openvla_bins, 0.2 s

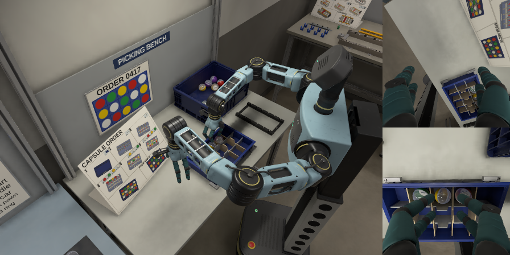R 111 40 1425, 0 69 72, 66 -54 52, 40, tips 19 -28 130, 19 28 131, -19 28 131, -19 -28 131. L -55 153 1114, 0 69 72, -40 -66 64, 112, tips 18 66 131, 19 -66 131, -19 -66 131, -19 66 131. Base. Camera 1160, 0 -69 -72

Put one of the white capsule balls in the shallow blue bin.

135 93 138 125 130 126 95 127 127 129 128 128 128 128 128 128 128 128 128 128 128 128 128 128 128 255 128 128 128 128 128 128 128 128 128 128 128 128 128 128 128
